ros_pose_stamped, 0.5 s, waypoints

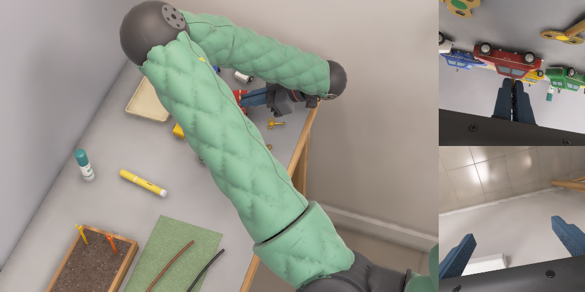R 636 83 1050, 0 0 -100, 0 100 0, 110. L 556 589 874, -19 87 -45, -98 -21 0, 4. Camera -410 193 2146, 52 26 -81, 36 -93 -7
right_pose: {position: {x: 0.6358, y: 0.0834, z: 1.0496}, orientation: {x: 0.000, y: -1.000, z: 0.001, w: 0.001}}
right_gripper: {position: 0.1100}
left_pose: {position: {x: 0.5563, y: 0.5889, z: 0.8744}, orientation: {x: -0.663, y: 0.534, z: 0.408, w: 0.329}}
left_gripper: {position: 0.0042}

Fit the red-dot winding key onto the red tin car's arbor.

right_pose: {position: {x: 0.6361, y: 0.0836, z: 1.0493}, orientation: {x: 0.000, y: -1.000, z: 0.001, w: 0.000}}
left_pose: {position: {x: 0.5563, y: 0.5887, z: 0.8742}, orientation: {x: -0.664, y: 0.535, z: 0.407, w: 0.328}}
left_gripper: {position: 0.0282}
